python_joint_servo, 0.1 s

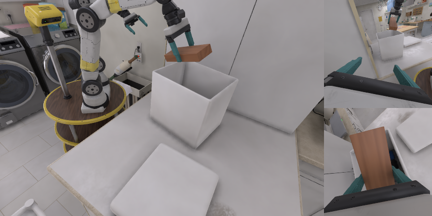R joints -8 6 -28 67 -7 75 -136, 579 -398 448, 44 -19 -88, -83 -45 -32, 85. L joints 14 -11 -28 109 56 90 48, 433 248 414, 52 -78 -36, -84 -37 -41, 110. Camera 280 -1104 710, 22 75 -62, 97 -22 8
right.servo_j([-0.134, 0.102, -0.482, 1.178, -0.122, 1.311, -2.373])
right.gripper.move(0.085)
left.servo_j([0.248, -0.197, -0.490, 1.897, 0.971, 1.572, 0.843])
left.gripper.move(0.110)

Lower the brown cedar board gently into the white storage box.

right.servo_j([-0.086, 0.213, -0.470, 1.058, -0.058, 1.293, -2.486])
right.gripper.move(0.075)
left.servo_j([0.248, -0.197, -0.490, 1.897, 0.970, 1.573, 0.843])
